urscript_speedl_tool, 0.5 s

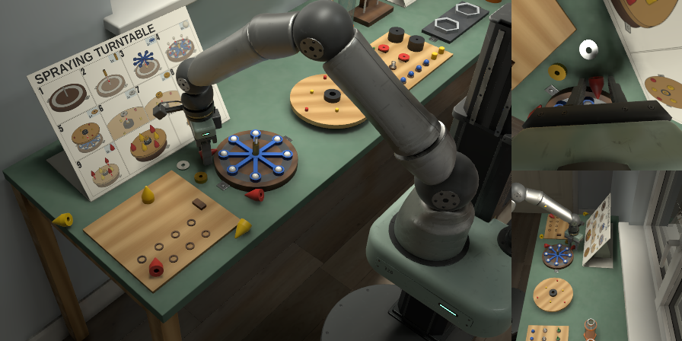R -114 957 1054, 5 100 2, -28 0 96, 42. Camera 978, 0 69 72, 100 -1 0

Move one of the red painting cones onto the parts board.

speedl(in_tool([0.001, -0.006, -0.013, 0.01, -0.02, -0.01]), a=5)
rq_move(200)
